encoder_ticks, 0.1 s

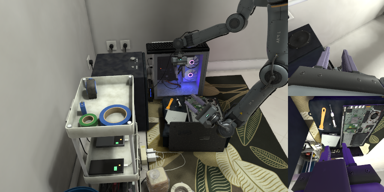R joints 10 -11 17 59 -27 -80 75, 400 -124 352, -19 36 -91, -88 -48 0, 36. L joints -19 7 -17 43 55 90 -68, 262 252 474, 86 -30 40, -50 -42 76, 37. Torso joints 189. Base. Camera 145 1084 1138, 31 -73 -61, -93 -37 -4
2156,1923,2240,2718,1735,1135,2896,36,1837,2129,1857,2542,2671,3076,1274,37,189,0,0,2048

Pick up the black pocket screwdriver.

2153,1918,2242,2732,1734,1124,2896,36,1827,2138,1840,2565,2692,3056,1287,37,163,0,0,2048
